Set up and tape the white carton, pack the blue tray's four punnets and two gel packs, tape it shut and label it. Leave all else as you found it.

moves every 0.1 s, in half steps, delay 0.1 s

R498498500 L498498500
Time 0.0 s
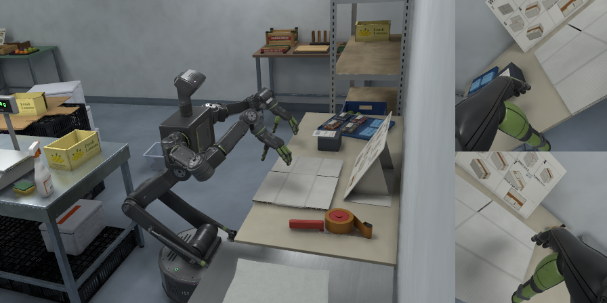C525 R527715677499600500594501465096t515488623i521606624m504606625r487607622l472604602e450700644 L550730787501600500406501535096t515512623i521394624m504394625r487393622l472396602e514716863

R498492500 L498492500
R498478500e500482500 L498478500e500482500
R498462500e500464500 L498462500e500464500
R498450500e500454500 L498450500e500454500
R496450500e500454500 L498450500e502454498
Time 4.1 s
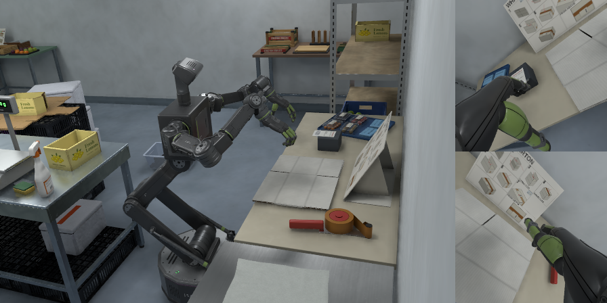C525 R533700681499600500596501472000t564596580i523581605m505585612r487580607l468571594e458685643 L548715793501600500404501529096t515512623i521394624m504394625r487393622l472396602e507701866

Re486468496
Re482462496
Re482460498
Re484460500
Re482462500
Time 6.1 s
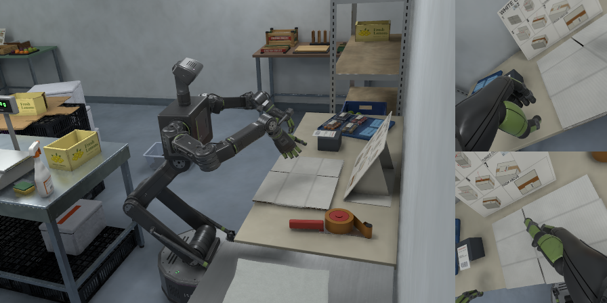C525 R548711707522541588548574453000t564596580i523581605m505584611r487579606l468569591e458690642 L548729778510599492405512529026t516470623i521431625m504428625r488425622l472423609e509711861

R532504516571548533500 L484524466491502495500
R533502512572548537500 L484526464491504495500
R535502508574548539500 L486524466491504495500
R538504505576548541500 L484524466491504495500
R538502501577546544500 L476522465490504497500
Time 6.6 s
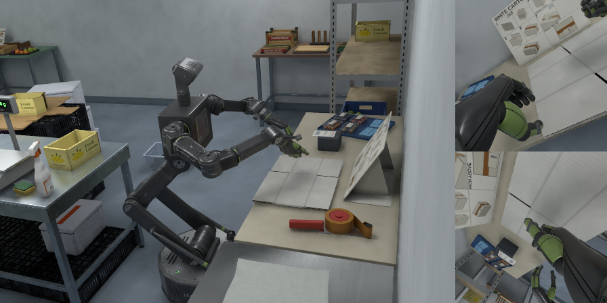C525 R559710712557496582506600501000t564596580i523581605m505584611r487579606l468569591e460698644 L545736768514598483406519530039t515480624i521426625m504426625r488425622l472423609e509717857

R539502497579544544500 L472518462488504497500
R539502493581544544500 L472518462486504496500e497520488
R542504489581544544500 L472520464486506496500e493522489
R542504487581542542500 L472518464486506496500
R542508485584540540500 L470516464486506496500
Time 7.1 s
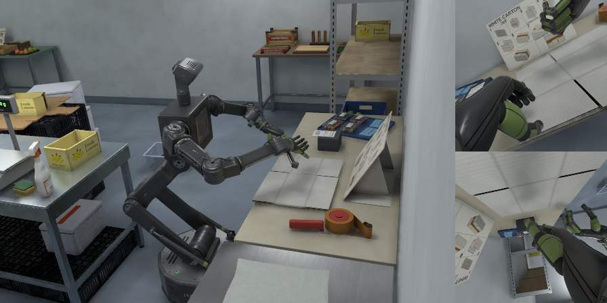C525 R572711709590481538484568572000t564596580i523581605m505584611r487579606l468569591e462707647 L539742758516595472408525532039t515480624i521426625m504426625r488425622l472423609e509724853

R541508481582538538500 L468510468486504498500
R541510481582538536500 L465508470486504498500
R537510480581538532500 L467506472486506498500
R535514480579536530500 L465506470486506498500
R533518480575536529500 L465506470486506498500
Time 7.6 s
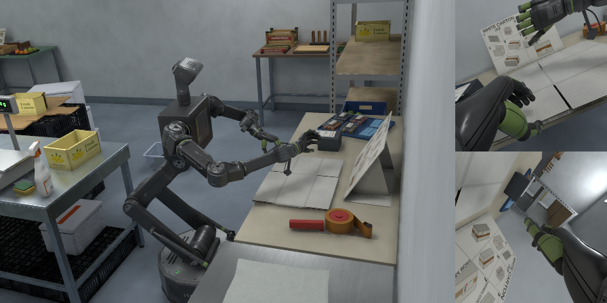C525 R584715702600505495505493600000t564596580i523581605m504584611r487579606l468569591e466713652 L531746748516590459411531533039t515480624i521426625m504426625r488425622l472423609e506732850

R530522482571536527500 L467504472488506501500
R526522483566536524500 L468500478488504501500e493516491
R520528488564536524500 L470498480488504501500
R515530490560534523500 L470498480488504501500
R511534493554534523500 L470498480488504501500
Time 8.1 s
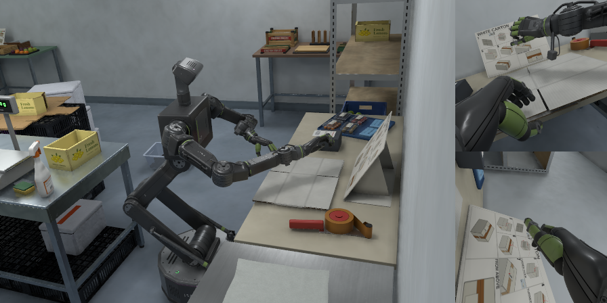C525 R592723696588541477545441567000t564596580i523581605m504584611r487579606l468569591e471716657 L522746740515584448412535533039t515480624i521426625m504426625r488425622l472423609e503738847

R506538497550534522500 L470498482488504499500
R502540500546532522500 L472496482490504499500
R498540504542532521500 L476496485490504501500
R493542507540532523500 L477496487490504501500
R488542513537530525500 L475496487492504501500
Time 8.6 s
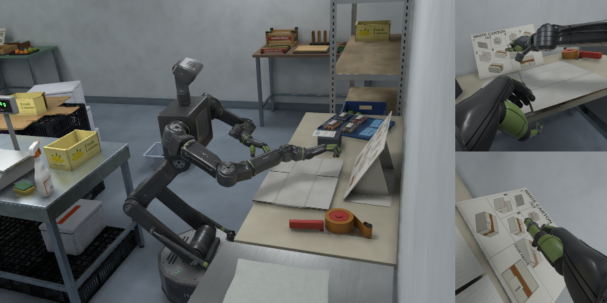C525 R593735695569569478573434518000t564596580i523581605m504584611r487579606l468569591e475721665 L515746735512578439414539532039t515480624i521426625m504426625r488425622l472423609e500744844

R482542516535528524500 L475494487492504501500
R478546517531530524500 L475494487492504501500
R482534514524524519500 L481496490492502501500
R491514507511510509500
R496500501
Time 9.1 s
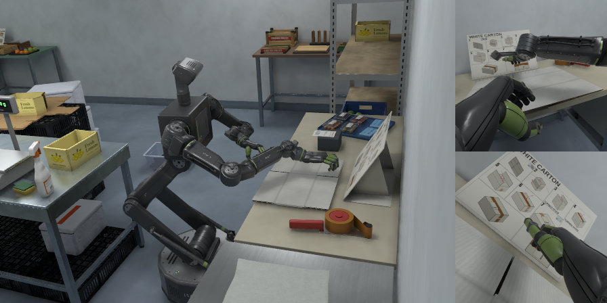C525 R588748699547588487585452478000t564596580i523581605m504584611r487579606l468569591e478725673 L509745731510573433414540532039t515480624i521426625m504426625r488425622l472423609e497747842

hold
R498496500
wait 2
R498494500
hold
L496496500
hold
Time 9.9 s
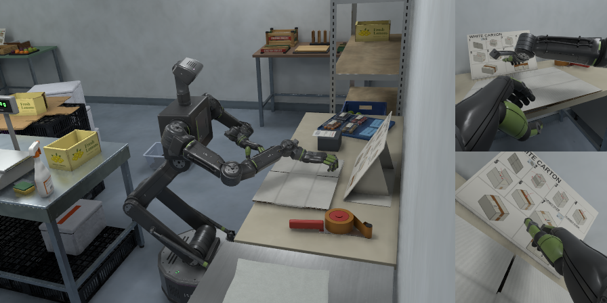C525 R588748700546588488585453477000t564596580i523581605m504584611r487579606l468569591e478725673 L509745731510573432414540532039t515480624i521426625m504426625r488425622l472423609e497748842

L498498500
R502504496
R530528484500496500500 L498500498
R554554474500494500500 L497500494
R541564481500496500500e516500530 L497500492e507498491
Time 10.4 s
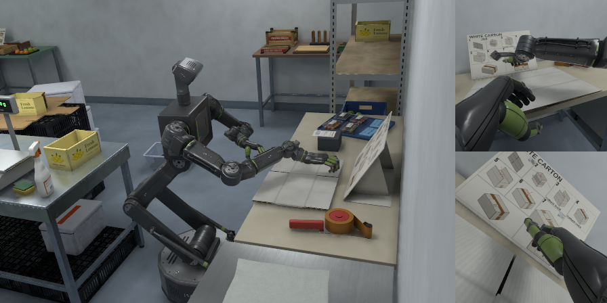C525 R591751698546588488586453478000t564596580i523581605m504584611r487579606l468569591e479725675 L509745731510573432414541531039t515480624i521426625m504426625r488425622l472423609e497748842

R513558494 L497500494
R500544498 L495500493
R496532501 L495500491
R487516504 L497500492
R477506509 L497502494
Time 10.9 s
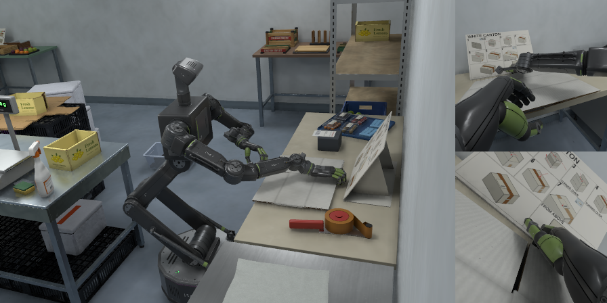C525 R596765696546588489586453480000t564596580i523581605m504584611r487579606l468569591e481727681 L508745729510573432414541531039t515480624i521426625m504426625r488425622l472423609e497748840

R464504514500498500500l501499500 L497502494
R458504515 L497500492
R462502512m501498500 L497500492
R473496509502498502500m501497500 L497500492
R485468504502494502500 L497500494
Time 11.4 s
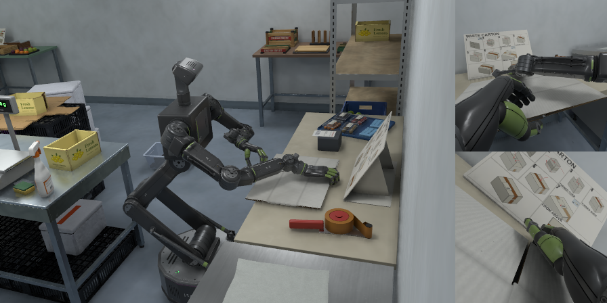C525 R588765699547588489586452481000t564596580i523581605m505585611r487579606l469569591e476732675 L508746727510573432414541532039t515480624i521426625m504426625r488425622l472423609e497749837

R492442497500490502500l500499500 L497500494
R486444496500484500500m500501500e495466459 L497500494
R472468497500476502500e482472449 L495500491
R441488503499464508500 L495500491
R404494510498454514500 L497500492
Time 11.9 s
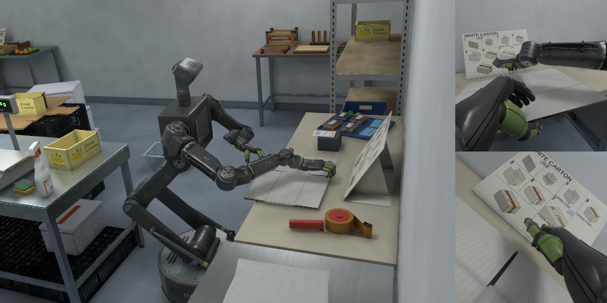C525 R584756699546589495588454492000t564596580i523581605m505584611r487579606l469568591e473727666 L508747725509573432414540532039t515480624i521426625m504426625r488425622l472423609e497750835

R369496516498442520500 L497502494
R358496521497438522500e424434410 L497502494
R406498515500458514500e452450446
R465498508
hold
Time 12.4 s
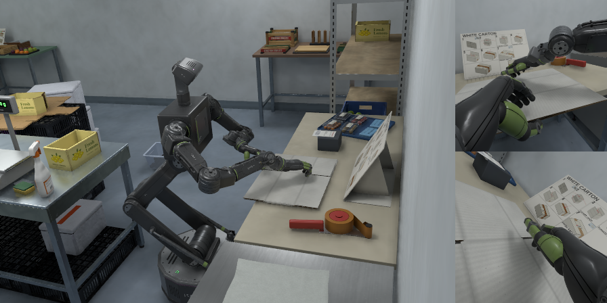C525 R554755703532594511588466534000t564596580i523581605m505584611r487579606l469568591e456715645 L507747723510573432414541532039t515480624i521426625m504426625r488425622l472423609e497751833

R502498502
hold
hold
L496496501
hold
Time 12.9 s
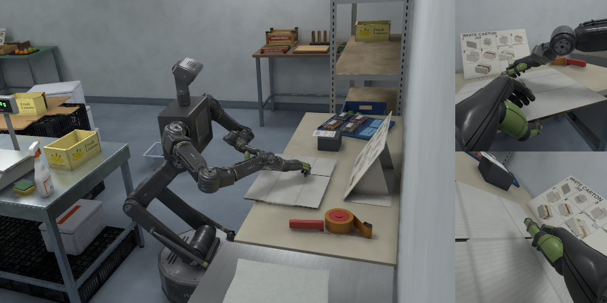C525 R554755703531594512588467535000t564596580i523581605m505584611r487579606l469568591e456715645 L507747723510573432414540532039t515480624i521426625m504426625r488425622l472423609e497751833

hold
hold
R493508511500504500500 L507504509500504500500
R486518518500508500500 L514512516500506500500
R488524517 L516516516500506498500
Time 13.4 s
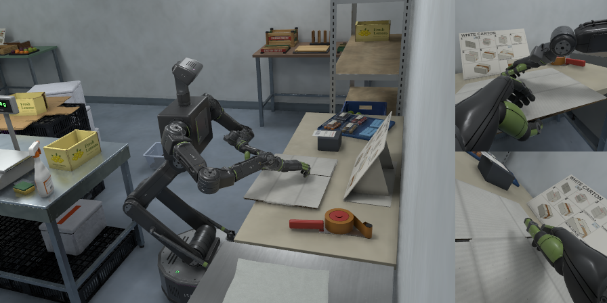C525 R553757704531594512589467533000t564596580i523581605m505584611r487579606l469568591e456716645 L508748724508573432415540533039t515480624i521426625m504426625r488425622l472423609e497751834

R495526507 L513518512
R500530500 L507520505500502500500
R498532500m499500501 L506522501
R496530500 L504524497
Rm499500504 L506526497e493504505
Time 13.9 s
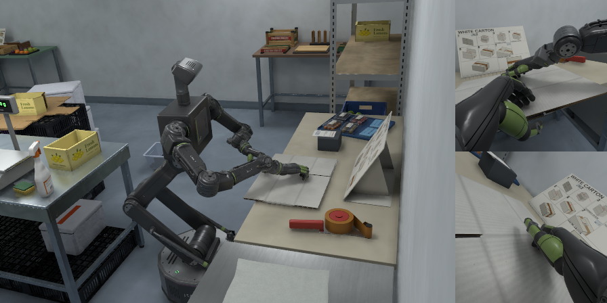C525 R553761706534594512588465532000t564596580i523581605m505585608r486579606l469568591e455721647 L511753726507573432416541535039t515480624i521426625m504426625r488425621l472423609e496749841

R498528498 L504526499e498502504
R498528498499502508500m500499505 L504524497
hold
Rm500498506r501498500 Lr498501502
L509520495
Rm500498506 L519508490r497501502
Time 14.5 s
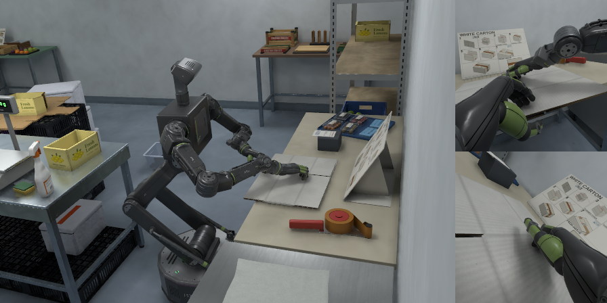C525 R552761706534593511588464531000t564596580i523581605m504586609r487579606l469568591e455722647 L511754726509572431417544535039t515480624i521426625m504426625r490424620l472423609e495750841

Rm500498506 L532494486
Rr499501500 L534488484r497499502
Rm500498507 L526484489r497499501
L515486496497500496500r500499500
Rm500499507 L506492499494500487500t500497500r501500499
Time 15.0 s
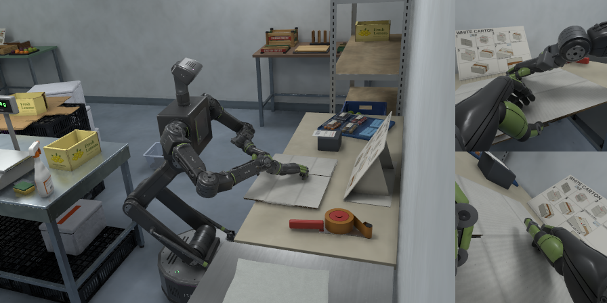C525 R553761706535593512588463531000t564596580i523581605m505584610r487578606l469568591e455722647 L516751723507573432416541536043t515484624i521426625m504426625r486425623l472423609e500747838

R498532498 L500498500489500474500t499497500
L498496502484500464500e458526517
L496496503481498459500t499495500
L496498501479498455500t499494500
Rm500500506 L496498501480500453500t498492499e430540512
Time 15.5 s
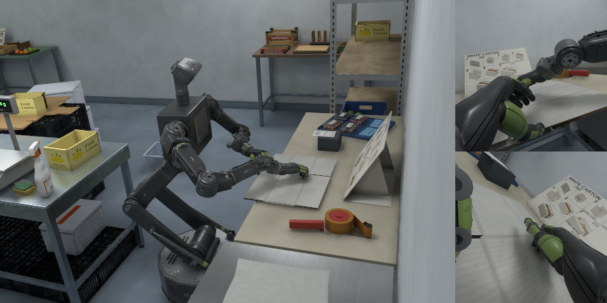C525 R553760706535593511588463531000t564596580i523581605m505584611r486579606l469568591e455721647 L516749724524561425429564530045t516485625i521426625m504426625r487425622l472423609e491752842

L498500502480500453500t498491499e433536506
Rm501500505 L498500502479498455500t497489499e443530501
L498502502481498457500t496488499e470516498
Rm501497504 L500502502480498453500e506498497
Rm501495503 L498500502478500451500t495489498
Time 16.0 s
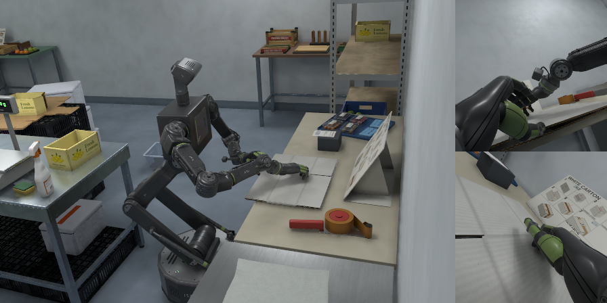C525 R553761706535593511588463531000t564596580i523581605m505588612r486579606l469568591e455722647 L513748724544534417462591517043t518484625i521426625m504426625r487425622l472423609e477760844

Rm501493502 L498500504476500449500t494490498
Rm501491502 L498502502478500451500t493491498
Rm501490502 L500502500479500455500t492494499
Rm501489502 L502500500483500460500t492497499
Rm501489501 L504498499486500470500t492500500
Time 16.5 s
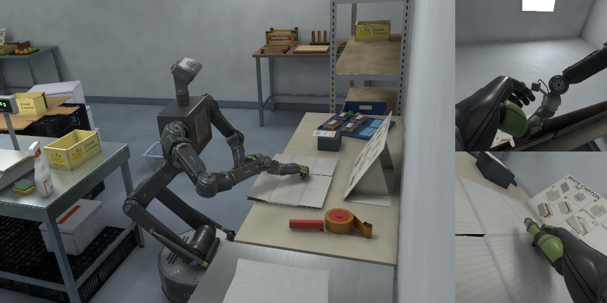C525 R553761705535593511588463530000t564596580i523581605m505590612r486579606l469568591e455722647 L511748725551498414503600499034t518474624i521426625m504426625r487425622l472423609e484758840

Rm501488501 L508496497490500483500t492502500
Rm501487501 L511498495498502498500t501506501
Rm501487501 L519494494504500513500t504506501
Rm501486501 L528488489511500528500t505505501
L534490486516500534500t503505501
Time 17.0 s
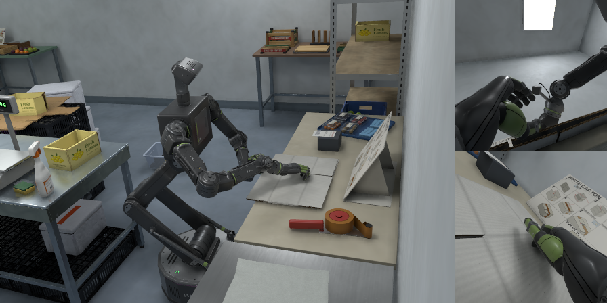C525 R554761706535593511588463531000t564596580i523581605m505588611r486579606l469568591e455722647 L513747725550488414513599494036t513477624i521426625m504426625r487425622l472423609e487757836

Rm501485500 L528494489511500524500t500506500
Rm501484500 Lt499506500
Rm501483500 Lt499506500
Rm501483500 L502504500t498506500
L498504500502498502500
